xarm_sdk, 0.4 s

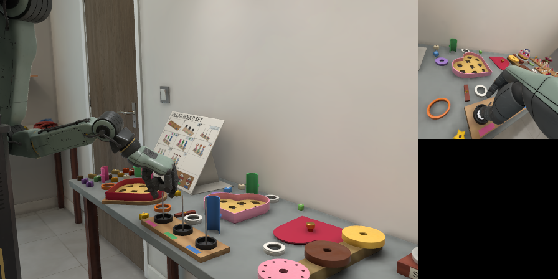R 288 -306 898, 23 7 -97, 44 -90 4, 15, tips 19 32 149, 20 80 150, 8 53 89, -13 49 79. Base. Camera -575 -1049 1262, 82 55 -17, 55 -83 -1
arm.set_servo_cartesian([287.5, -305.7, 898.3, 177.4, -13.6, 26.7])
arm.set_gripper_position(114)
arm.move_thumb(19.1, 32.0, 148.8)
arm.move_index(20.2, 80.4, 150.1)
arm.move_middle(8.3, 52.7, 89.2)
arm.move_ring(-13.4, 48.6, 79.4)
base.move(0.0, 0.0, 0.0)

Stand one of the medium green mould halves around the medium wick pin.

arm.set_servo_cartesian([342.2, -273.5, 920.7, 178.0, -10.1, 42.5])
arm.set_gripper_position(252)
arm.move_thumb(19.1, 19.3, 148.8)
arm.move_index(19.2, 92.4, 150.1)
arm.move_middle(8.3, 52.6, 89.3)
arm.move_ring(-13.3, 48.6, 79.5)
